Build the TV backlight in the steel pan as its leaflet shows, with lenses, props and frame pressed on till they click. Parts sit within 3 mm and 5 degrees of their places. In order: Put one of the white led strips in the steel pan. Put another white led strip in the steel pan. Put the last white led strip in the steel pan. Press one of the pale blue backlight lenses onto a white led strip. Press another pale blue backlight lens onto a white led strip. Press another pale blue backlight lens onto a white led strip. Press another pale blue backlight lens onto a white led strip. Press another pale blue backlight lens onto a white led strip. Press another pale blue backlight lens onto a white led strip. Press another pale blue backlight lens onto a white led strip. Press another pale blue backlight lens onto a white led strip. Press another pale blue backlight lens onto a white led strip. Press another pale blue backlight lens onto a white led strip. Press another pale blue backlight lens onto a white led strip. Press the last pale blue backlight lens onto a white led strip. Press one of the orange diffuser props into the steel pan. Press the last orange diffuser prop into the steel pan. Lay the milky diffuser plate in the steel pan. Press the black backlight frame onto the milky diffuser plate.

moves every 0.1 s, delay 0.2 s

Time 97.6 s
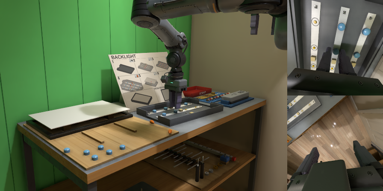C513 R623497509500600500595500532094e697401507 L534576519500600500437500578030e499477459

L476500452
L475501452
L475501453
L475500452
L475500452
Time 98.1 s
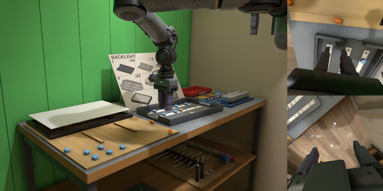C513 R623497509500600500595500532094e697401507 L520573493500600500437500578030e490474430

L475500453
L476501453
L475501453
L475500452
L475500452
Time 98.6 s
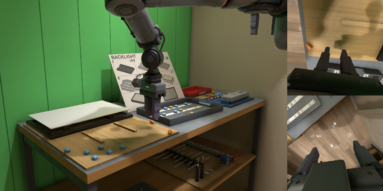C513 R623497509500600500595500532094e697401507 L506574467500600500437500578030e491473399

L475500452e521499451
L475500453e523501454
L476502453
L477504455
L482507465
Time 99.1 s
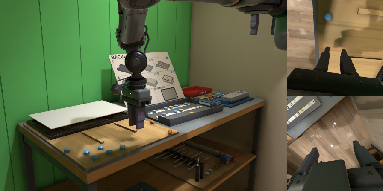C513 R623497509500600500595500532094e697401507 L492573441500600500437500578030e502472373

L487510477
L493507489
hold
hold
hold
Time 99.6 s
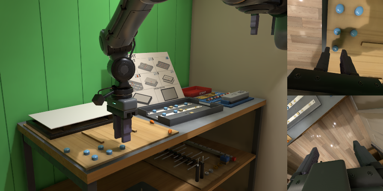C513 R623497509500600500595500532094e697401507 L485577427500600500437500578030e507471367

hold
L500507501
L500514501e497504504
L501517500
L500515500
L499509500
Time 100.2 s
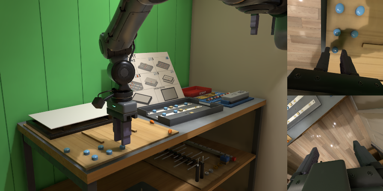C513 R623497509500600500595500532094e697401507 L485581427500600500437500578030e505472369

hold
hold
L501500499500500500470
hold
L500500500
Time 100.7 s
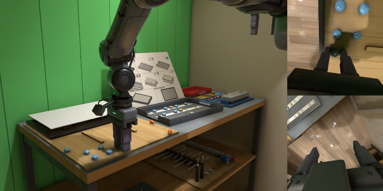C513 R623497509500600500595500532094e697401507 L485584427500600500437500578030e504472370

hold
hold
hold
L500498500
L502488503
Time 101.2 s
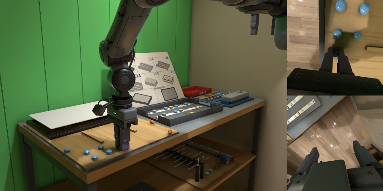C513 R623497509500600500595500532094e697401507 L485584427500600500437500578017e504472370

L505477508
L513476522
L521481537
L526489546e481506530
L528496548
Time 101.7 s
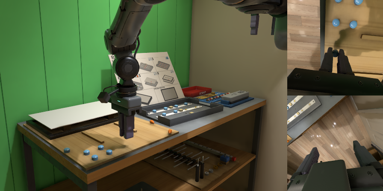C513 R623497509500600500595500532094e697401507 L490574436500600500437500578017e503472372

L529499548
L529500548
L529500548
L529500547
L529500548
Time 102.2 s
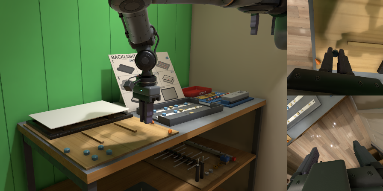C513 R623497509500600500595500532094e697401507 L506573463500600500437500578017e491473398

L528500548
L528500548e499499560
L528500548
L528500548
L529500548
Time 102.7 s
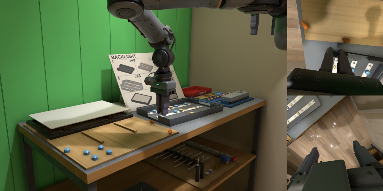C513 R623497509500600500595500532094e697401507 L523573489500600500437500578017e490474432

L529500548
L528500548
L528500547
L528500547e527500548
L528502548
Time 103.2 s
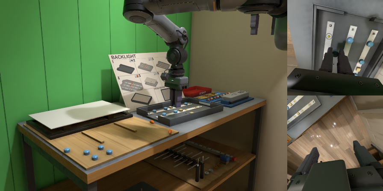C513 R623497509500600500595500532094e697401507 L539574516500600500437500578017e500476461

L527504546
L521510534
L512514521
L505510508
L501503502
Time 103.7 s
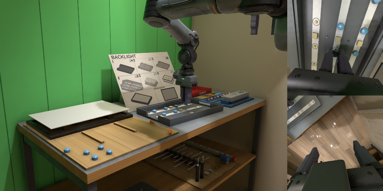C513 R623497509500600500595500532094e697402506 L551578536500600500437500578017e515479480

hold
hold
L500506499
L499512499
L499513499
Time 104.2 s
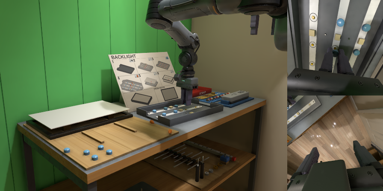C513 R623497509500600500595500532094e697402506 L552579537500600500437500578017e516480480

L500510500
L500507500
L500504500
L500502500
hold
